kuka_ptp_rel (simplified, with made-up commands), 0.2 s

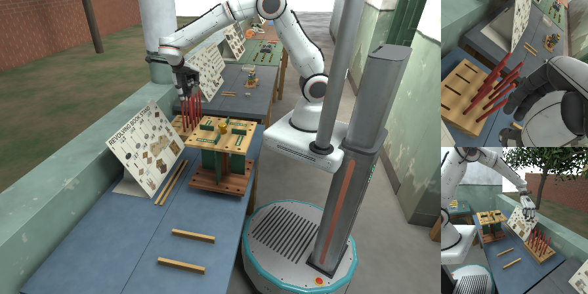R joints -33 29 89 -64 88 86, 619 204 299, -3 -1 -100, 42 -91 0, 23, tips 22 44 177, 34 88 178, 9 88 178, -14 57 94, -30 55 84. Torso joints 575. Base. Camera -312 1052 816, 54 -64 -55, -77 -63 -1

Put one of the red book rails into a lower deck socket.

PTP_REL {A1 4.41, A2 4.51, A3 -5.05, A4 0.31, A5 -3.30, A6 -2.37}
GRIP(23.0)
